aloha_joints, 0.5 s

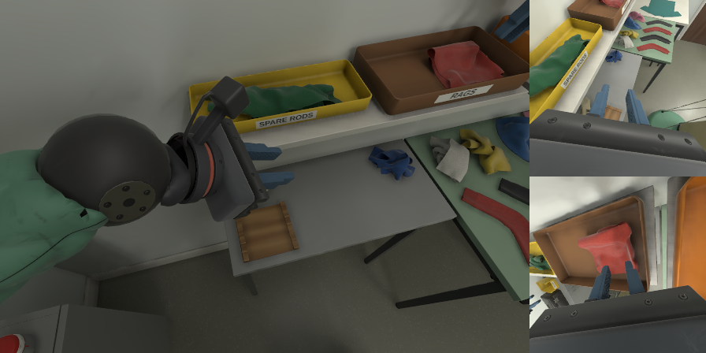R joints 68 57 -52 96 97 -94 35, 809 -364 465, 4 39 -92, 4 -92 -39, 27. L joints 90 71 -92 134 96 -37 -23, 607 158 456, 28 -74 -62, -96 -22 -17, 31. Torso joints 815. Base. Camera 417 211 748, 52 -9 -85, -21 -98 -3
[1.565, 1.238, -1.601, 2.344, 1.675, -0.642, -0.395, 0.28, 1.181, 0.989, -0.916, 1.683, 1.690, -1.639, 0.617, 0.24, 0.815, 0.000, 0.000, 0.000]

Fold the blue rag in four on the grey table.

[1.564, 1.237, -1.601, 2.343, 1.676, -0.643, -0.396, 0.28, 1.198, 1.011, -0.900, 1.760, 1.670, -1.632, 0.688, 0.27, 0.815, 0.000, 0.000, 0.000]
